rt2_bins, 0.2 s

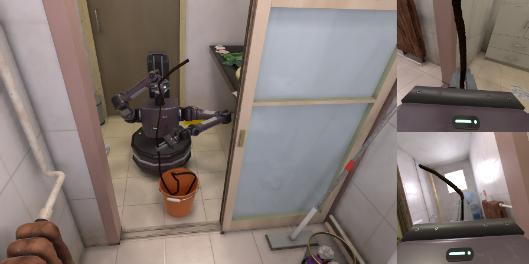R 509 8 965, 92 -6 38, 0 -99 -16, 4. L 467 -21 504, 43 -88 -19, -90 -44 1, 11. Camera 1818 22 1556, -82 13 -56, 13 99 4

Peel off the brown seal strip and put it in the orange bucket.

0 128 128 128 128 128 128 254 128 128 128 128 128 128 254
